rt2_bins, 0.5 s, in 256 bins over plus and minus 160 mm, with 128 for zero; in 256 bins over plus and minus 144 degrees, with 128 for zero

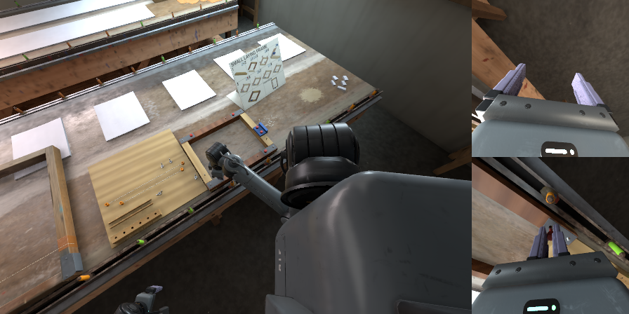R 279 -400 868, 0 0 -100, 5 100 0, 14. L 463 128 783, 0 0 -100, 0 100 0, 94. Base. Head -83 60. Camera 168 -66 1654, 6 -49 -87, -99 -12 0

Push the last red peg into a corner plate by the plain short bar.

0 129 128 108 128 128 128 236 128 128 128 128 128 128 0 128 128 128 128 128
